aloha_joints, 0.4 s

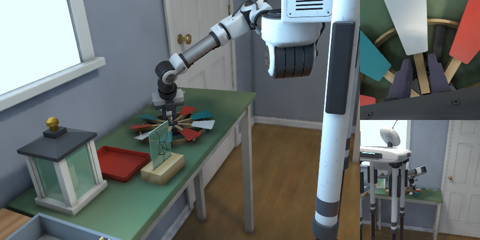R joints 66 102 -114 110 -113 66 103, 737 -195 30, 25 -31 -92, -77 -63 0, 24. Torso joints 656. Base. Camera 63 858 565, 47 -79 -40, -88 -47 -11
[1.152, 1.773, -1.995, 1.924, -1.965, 1.159, 1.795, 0.22, 0.656, 0.000, 0.000, 0.000]

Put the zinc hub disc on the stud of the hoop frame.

[1.161, 1.792, -1.974, 1.942, -1.942, 1.171, 1.791, 0.22, 0.656, 0.000, 0.000, 0.000]
